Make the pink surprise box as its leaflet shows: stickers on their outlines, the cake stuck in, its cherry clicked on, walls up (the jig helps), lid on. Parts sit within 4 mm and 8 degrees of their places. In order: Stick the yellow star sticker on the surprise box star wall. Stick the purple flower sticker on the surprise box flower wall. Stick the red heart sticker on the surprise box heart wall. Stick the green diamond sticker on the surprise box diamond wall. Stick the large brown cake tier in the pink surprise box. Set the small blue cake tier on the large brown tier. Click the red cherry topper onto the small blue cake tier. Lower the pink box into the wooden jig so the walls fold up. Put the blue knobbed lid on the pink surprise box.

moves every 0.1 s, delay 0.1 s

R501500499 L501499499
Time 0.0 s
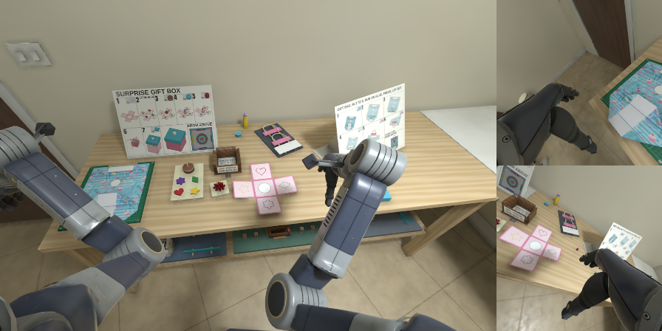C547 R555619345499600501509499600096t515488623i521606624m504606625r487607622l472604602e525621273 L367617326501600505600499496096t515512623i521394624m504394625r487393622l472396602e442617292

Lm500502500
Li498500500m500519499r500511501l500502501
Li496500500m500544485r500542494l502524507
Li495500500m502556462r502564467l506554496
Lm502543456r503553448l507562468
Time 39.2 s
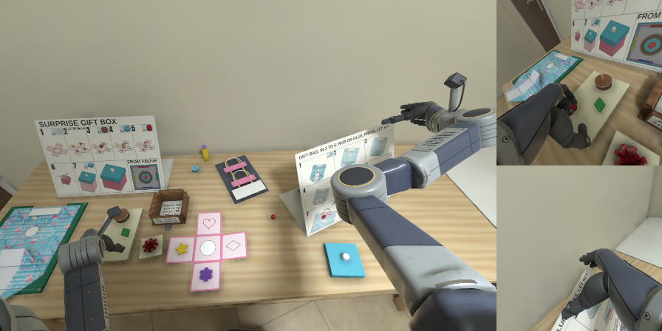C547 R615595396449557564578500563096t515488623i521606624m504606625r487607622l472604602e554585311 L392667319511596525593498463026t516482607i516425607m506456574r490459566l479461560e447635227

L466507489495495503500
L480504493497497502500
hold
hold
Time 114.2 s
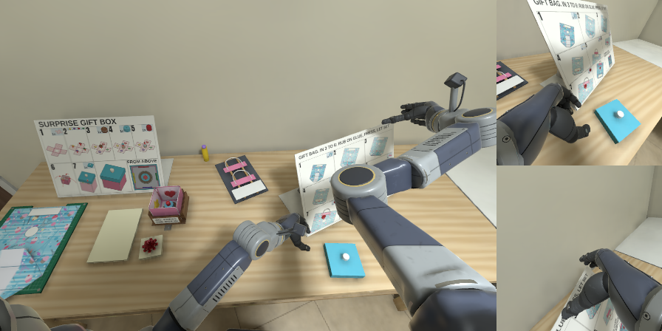C547 R615595395449557564578500563096t515488623i521606624m504606625r487607622l472604602e554585311 L548657322565574483479496402025t515481624i515425625m507456574r490460566l478461560e454636250

L543508488500502490500
L535506490500502491500
L520503494
hold
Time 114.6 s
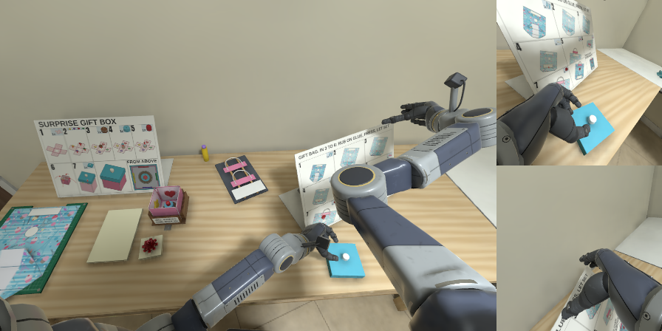C547 R615595395449557564578500563096t515488623i521606624m504606625r487607622l472604602e554585311 L568661316574564479474499403025t515481624i515425625m507456574r490460566l478461560e459635255

hold
hold
hold
hold
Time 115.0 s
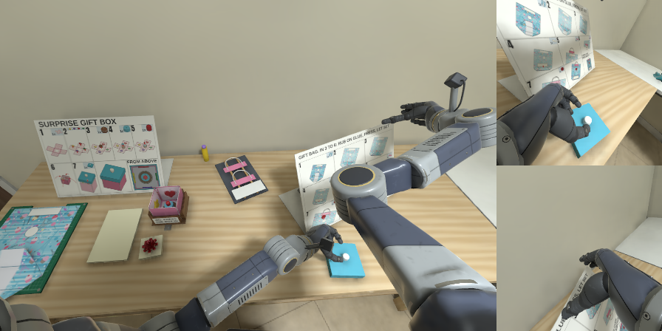C547 R615595395449557564578500563096t515488623i521606624m504606625r487607622l472604602e554585311 L569661316575563480474499403025t515481624i515425625m507456574r490460566l478461560e460635256

L507505496501500499500
L513510494
L512512494
L508511496
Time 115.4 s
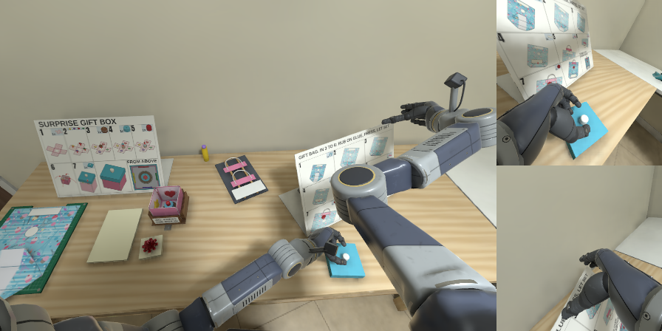C547 R615595395449557564578500563096t515488623i521606624m504606625r487607622l472604602e554585311 L573664315575563480474500403025t515481624i515425625m507456574r490460566l478461560e461634257

L504510497
L501509498
L499505499
L499501499
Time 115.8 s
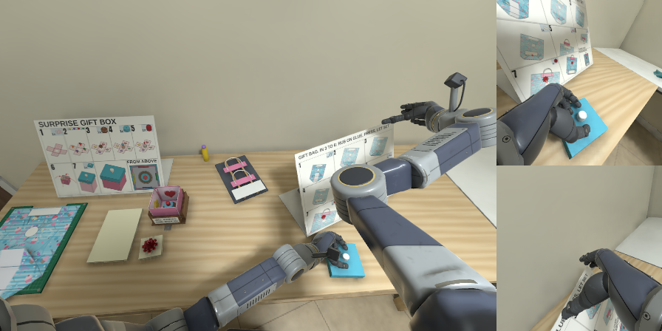C547 R615595395449557564578500563096t515488623i521606624m504606625r487607622l472604602e554585311 L575669314575563480474500403025t515481624i515425625m507456574r490460566l478461560e462634257

hold
Lt500495500i500505500
hold
Li500505500
Lt500496500i500505500
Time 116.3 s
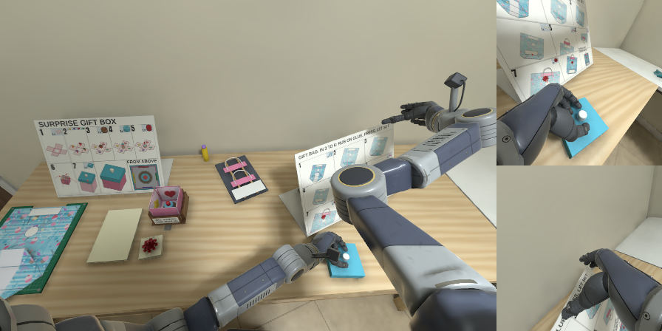C547 R615595395449557564578500563096t515488623i521606624m504606625r487607622l472604602e554585311 L575669314575563480474500403019t515477624i515429626m507456574r490460566l478461560e463634257

Lt500496500i500505500
Li500505500
Lt500496500i500505500
Lt500496500i500505500
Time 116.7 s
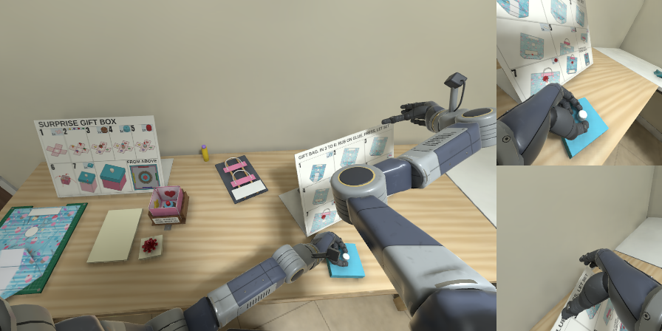C547 R615595395449557564578500563096t515488623i521606624m504606625r487607622l472604602e554585311 L575669314575563480474500403012t515473624i516435626m507456574r490460566l478461560e462634257

Lt499496500i500506500
Lt499496500i500506500
Lt500498499i500504499
Lt501493498i501508497m500500498r500500498l501500498
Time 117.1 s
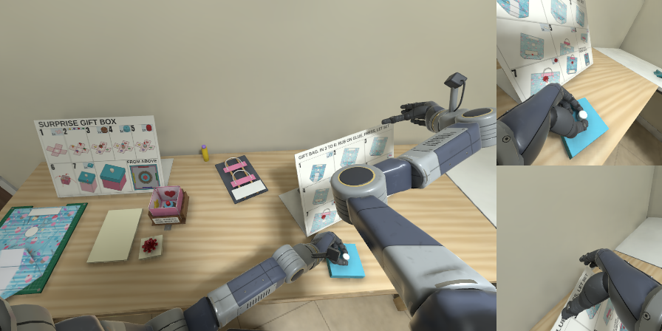C547 R615595395449557564578500563096t515488623i521606624m504606625r487607622l472604602e554585311 L575668314575563480474500403008t515470625i515439626m507456574r490460566l478461560e463634257

Lt501487496i502513495m500500497r500500497
Lt501485496i502513495l501500497
Lt501484495i502513495m500500497r500500497
Lm500500497r500500497l500500498
Lm500500497l500500498
Lt501486496i502514495m500500497r500500497l500500498
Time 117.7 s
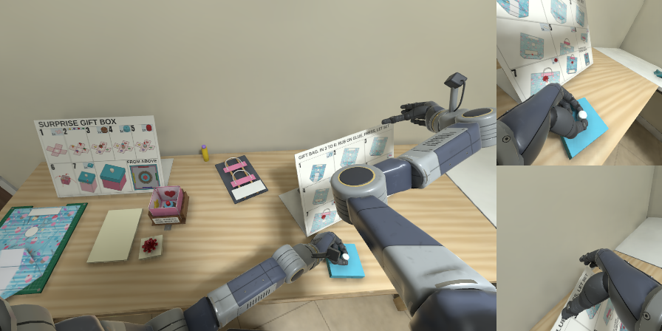C547 R615595395449557564578500563096t515488623i521606624m504606625r487607622l472604602e554585311 L575669314575563480474500403006t515469624i516440625m507456570r490460562l479461556e462634257

hold
L499497499m500500497r500499497l500499498
L499494499
L497489499500499500500t502486496m500500497r500499498l500499498
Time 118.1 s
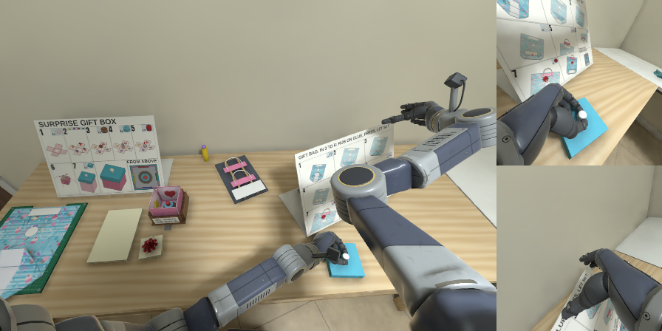C547 R615595395449557564578500563096t515488623i521606624m504606625r487607622l472604602e554585311 L575668314575563480474500403006t515469624i516440625m507456567r490460559l479460554e462634257

L492484498500497500500
L481483497500492500500m500500497r500499498l500499498
L467484497500487500500
L456485499501483500500
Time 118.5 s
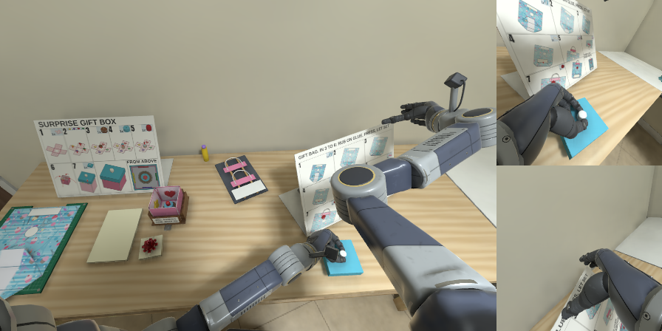C547 R615595395449557564578500563096t515488623i521606624m504606625r487607622l472604602e554585311 L569662314577563486483500402006t515469624i516440625m507456564r490459557l478459552e460635253

L451485502501482500500m500499499r499499499
L450486505500482499500
L450487508500483499500
L450487510500483500500
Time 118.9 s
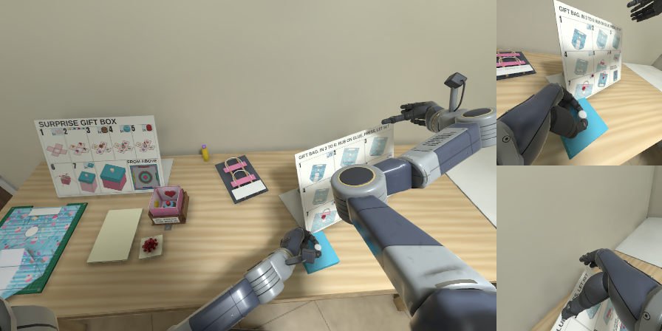C547 R615595395449557564578500563096t515488623i521606624m504606625r487607622l472604602e554585311 L548656316578562507509501400007t515469624i516440625m507455562r490458556l478458551e448636242

L450488511500484500500
L450489512500485500500
L450489513500485500500
L451490513500485500500
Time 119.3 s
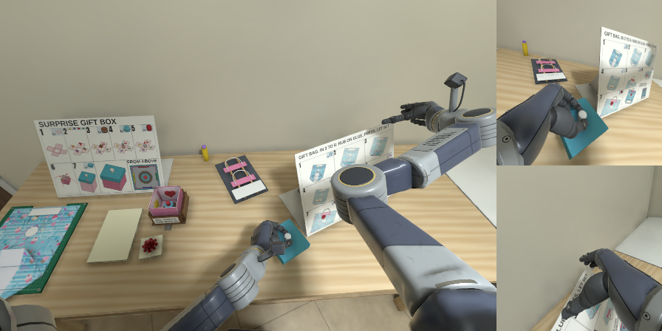C547 R615595396449557564578500563096t515488623i521606624m504606625r487607622l472604602e554585311 L526651322574563525532500405007t515469624i516440625m507455562r490458556l478458551e440635233

L451491513500485500500
L451491514500486500500
L451491515500486500500
L452491515500486500500
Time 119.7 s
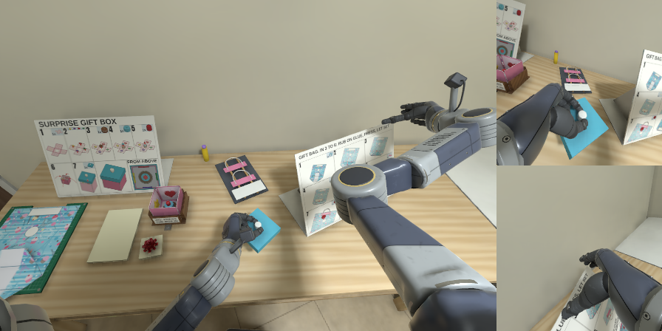C547 R615595396449557564578500563096t515488623i521606624m504606625r487607622l472604602e554585311 L505647328567563541552500415007t515469624i516440625m507455562r490458556l478458551e436633226

L452492514500486500500e498497492
L451493514500486500500e500498494
L451494514500486500500e503499495
L451494514501485500500
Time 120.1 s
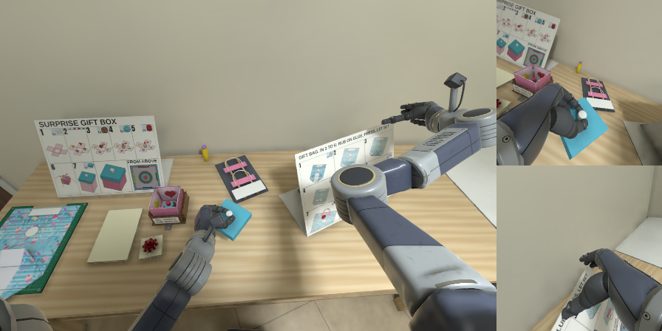C547 R615595396449557564578500563096t515488623i521606624m504606625r487607622l472604602e554585311 L483643335557563554569500427007t515469624i516440625m507455562r490458556l478458551e435631221

L451494513501485500500
L450494513500485500500
L450495512500485500500
L451496511500485500500
